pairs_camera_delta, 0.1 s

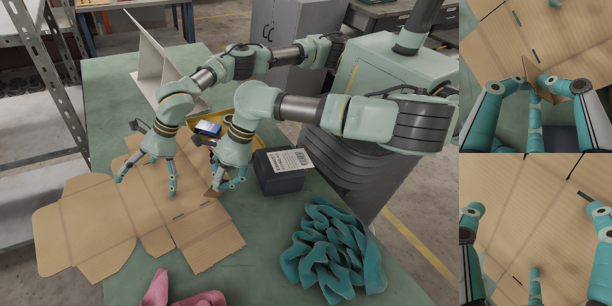R -224 64 729, -40 80 45, 74 -1 67, 142, tips 0 -81 147, 71 40 146, -71 40 146. L -25 81 671, -32 79 53, -54 -61 59, 6, tips 0 12 144, 6 -7 143, -9 -6 143. Base. Camera 1460, 3 -71 -71

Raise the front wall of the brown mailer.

R: position x=+0 y=+14 z=+14 rotation rx=-0.2 ry=-0.1 rz=+0.2 index index_x=-8 index_y=+11 index_z=+0 middle middle_x=+5 middle_y=+12 middle_z=+0 | L: position x=+4 y=+2 z=+4 rotation rx=+2.4 ry=-7.9 rz=-4.2 grip=+5 thumb thumb_x=+0 thumb_y=+4 thumb_z=+1 index index_x=+6 index_y=-1 index_z=+0 middle middle_x=-3 middle_y=-1 middle_z=+1 | base forward=+0 left=+0 turn_left=+0.0
